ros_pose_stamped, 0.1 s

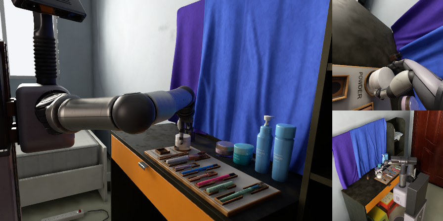R 497 -173 803, 1 0 -100, 71 71 0, 52, tips 13 5 105, 20 70 106, 5 70 105, -8 36 47. Base. Camera 6 -849 1061, 51 84 -18, 86 -51 3
pose: {position: {x: 0.4971, y: -0.1731, z: 0.8033}, orientation: {x: 0.382, y: 0.924, z: 0.000, w: 0.003}}
gripper: {position: 0.0525}
thumb: {thumb_x: 0.0131, thumb_y: 0.0051, thumb_z: 0.1048}
index: {index_x: 0.0197, index_y: 0.0701, index_z: 0.1055}
middle: {middle_x: 0.0054, middle_y: 0.0703, middle_z: 0.1051}
ring: {ring_x: -0.0082, ring_y: 0.0361, ring_z: 0.0467}
base: {forward: 0.0000, left: 0.0000, turn_left: 0.000}

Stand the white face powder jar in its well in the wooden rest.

pose: {position: {x: 0.4963, y: -0.1726, z: 0.8020}, orientation: {x: 0.382, y: 0.924, z: 0.000, w: 0.001}}
gripper: {position: 0.0378}
thumb: {thumb_x: 0.0128, thumb_y: 0.0152, thumb_z: 0.1047}
index: {index_x: 0.0192, index_y: 0.0656, index_z: 0.1054}
middle: {middle_x: 0.0054, middle_y: 0.0647, middle_z: 0.1043}
ring: {ring_x: -0.0082, ring_y: 0.0362, ring_z: 0.0467}
